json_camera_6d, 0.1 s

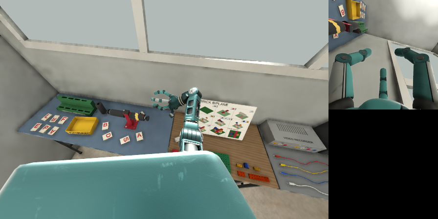R -59 -64 693, -98 -15 12, 5 -79 -61, 64, tips 0 -40 153, 35 20 152, -35 20 153. Base. Head 86 52. Camera 890, 0 -62 -79
{"arm": {"position": [-0.059, -0.064, 0.693], "rotation": [-0.187, 0.589, -0.786, 0.051, -0.793, -0.606], "gripper": 0.064, "thumb": [0.000, -0.040, 0.153], "index": [0.035, 0.020, 0.152], "middle": [-0.035, 0.020, 0.153]}, "base": [0.000, 0.000, 0.000], "head": [1.501, 0.907]}

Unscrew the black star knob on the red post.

{"arm": {"position": [-0.058, -0.049, 0.713], "rotation": [-0.186, 0.589, -0.787, 0.053, -0.793, -0.606], "gripper": 0.065, "thumb": [0.000, -0.041, 0.153], "index": [0.035, 0.020, 0.152], "middle": [-0.035, 0.020, 0.153]}, "base": [0.000, 0.000, 0.000], "head": [1.499, 0.907]}
